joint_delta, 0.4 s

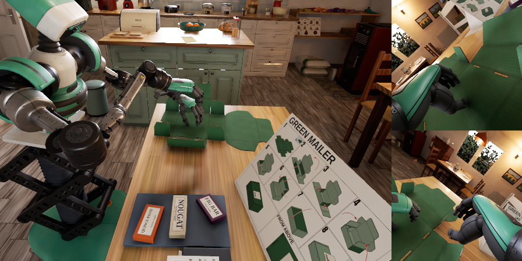R joints 85 38 -69 117 35 -73 65, 560 -2 988, 32 18 -93, 91 22 35, 35, tips 15 22 124, 21 71 125, 4 72 125, -12 71 122, -28 74 109. L joints 35 45 -32 112 43 -49 12, 568 134 825, 26 -17 -95, -82 48 -31, 38, tips 21 -21 124, 21 -74 125, 4 -74 125, -12 -75 122, -27 -77 109. Torso joints 191. Base. Camera 570 -871 1400, 1 85 -52, 100 0 3

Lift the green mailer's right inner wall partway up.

R500554487568563556357491t500503500i500497500m500497500r500497500l500496500 L493497497494493509500509t495509502i500500500m500500500r500500500l500500500 B500500500
